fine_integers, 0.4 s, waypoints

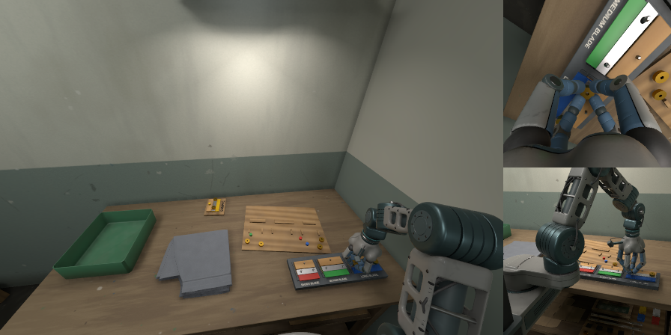R 371 -334 59, 0 0 -100, 99 -17 0, 17, tips 0 -18 156, 18 0 157, 0 18 157, -18 0 157. Base. Camera 29 152 773, 85 -10 -52, -12 -99 0
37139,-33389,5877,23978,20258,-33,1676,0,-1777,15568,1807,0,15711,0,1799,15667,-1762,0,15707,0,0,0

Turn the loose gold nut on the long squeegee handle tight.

37161,-33365,5942,30579,7175,-59,244,0,-38,14590,-1246,0,13802,0,-1148,13845,1216,0,13782,2,-1,5
